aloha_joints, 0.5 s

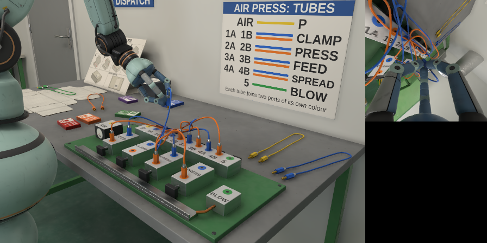R joints 5 25 132 96 -52 -26, 352 -228 152, 4 -79 -61, 13 -60 79, 8, tips 0 -15 147, 9 3 144, -10 0 145. Torso joints 292. Base. Camera -382 -778 406, 78 52 -34, 55 -83 0
[0.080, 0.433, 2.304, 1.667, -0.900, -0.459, 0.05, 0.000, -0.015, 0.147, 0.009, 0.003, 0.144, -0.010, 0.000, 0.145, 0.292, 0.000, 0.000, 0.000]

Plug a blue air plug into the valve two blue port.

[0.075, 0.573, 2.284, 1.581, -0.894, -0.389, 0.00, 0.000, -0.015, 0.147, -0.004, 0.000, 0.136, 0.004, 0.001, 0.139, 0.292, 0.000, 0.000, 0.000]
